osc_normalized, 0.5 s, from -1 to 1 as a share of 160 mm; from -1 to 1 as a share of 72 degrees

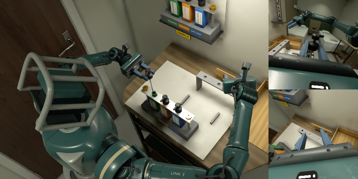R 617 -254 289, 59 57 -57, 69 -72 0, 48. L 399 15 316, 5 -100 0, -100 -5 0, 31. Base. Camera -3 -583 1203, 28 53 -80, 71 -67 -20

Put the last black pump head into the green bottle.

[0.000, 0.000, 0.000, 0.000, 0.000, 0.000, 0.13, 0.000, -0.010, -0.456, 0.000, -0.005, 0.000, 0.62, 0.000, 0.000, 0.000]
